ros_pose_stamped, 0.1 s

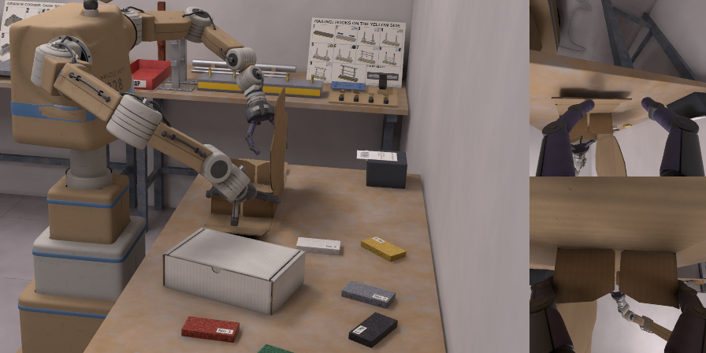R 451 -131 46, 0 87 -50, -100 0 0, 126, tips 0 -88 136, 0 86 138. L 473 286 51, 36 -55 -75, 90 41 14, 70, tips 0 44 146, 0 -43 146. Base. Camera 715 -2002 786, -10 94 -34, 99 12 3
right_pose: {position: {x: 0.4507, y: -0.1308, z: 0.0457}, orientation: {x: -0.613, y: 0.612, z: 0.355, w: 0.352}}
right_gripper: {position: 0.1261}
right_thumb: {thumb_x: 0.0000, thumb_y: -0.0884, thumb_z: 0.1361}
right_index: {index_x: 0.0000, index_y: 0.0856, index_z: 0.1383}
left_pose: {position: {x: 0.4734, y: 0.2864, z: 0.0513}, orientation: {x: 0.528, y: 0.772, z: -0.134, w: 0.327}}
left_gripper: {position: 0.0697}
left_thumb: {thumb_x: 0.0000, thumb_y: 0.0436, thumb_z: 0.1459}
left_index: {index_x: 0.0000, index_y: -0.0427, index_z: 0.1463}
base: {forward: 0.0000, left: 0.0000, turn_left: 0.000}

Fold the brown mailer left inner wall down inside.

right_pose: {position: {x: 0.4504, y: -0.1302, z: 0.0453}, orientation: {x: -0.612, y: 0.612, z: 0.357, w: 0.351}}
right_thumb: {thumb_x: 0.0000, thumb_y: -0.0829, thumb_z: 0.1393}
right_index: {index_x: 0.0000, index_y: 0.0764, index_z: 0.1425}
left_pose: {position: {x: 0.4753, y: 0.2909, z: 0.0411}, orientation: {x: 0.526, y: 0.768, z: -0.114, w: 0.347}}
left_gripper: {position: 0.0699}
left_thumb: {thumb_x: 0.0000, thumb_y: 0.0437, thumb_z: 0.1458}
left_index: {index_x: 0.0000, index_y: -0.0436, index_z: 0.1463}
base: {forward: 0.0001, left: 0.0001, turn_left: 0.000}
